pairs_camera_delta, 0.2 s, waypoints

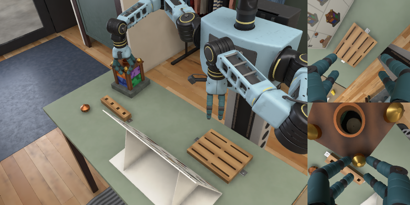R -136 -156 1269, 9 74 66, 99 1 -15, 26, tips 19 -21 131, 19 21 131, -19 17 130, -19 -17 130. L 211 11 913, 10 73 67, 18 -68 71, 79, tips 19 48 131, 19 -48 131, -19 -48 131, -19 48 131. Base. Camera 895, -10 -73 -67

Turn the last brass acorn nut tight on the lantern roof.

R: position x=+12 y=-3 z=+1 rotation rx=-3.8 ry=-29.3 rz=-27.0 grip=+1 thumb thumb_x=+0 thumb_y=-1 thumb_z=+0 index index_x=+0 index_y=+0 index_z=+0 middle middle_x=+0 middle_y=+4 middle_z=+1 ring ring_x=+0 ring_y=-3 ring_z=+1 | L: grip=+1 thumb thumb_x=+0 thumb_y=+0 thumb_z=+0 index index_x=+0 index_y=+0 index_z=+0 middle middle_x=+0 middle_y=-1 middle_z=+0 ring ring_x=+0 ring_y=+1 ring_z=+0 | base forward=+0 left=+0 turn_left=+0.0
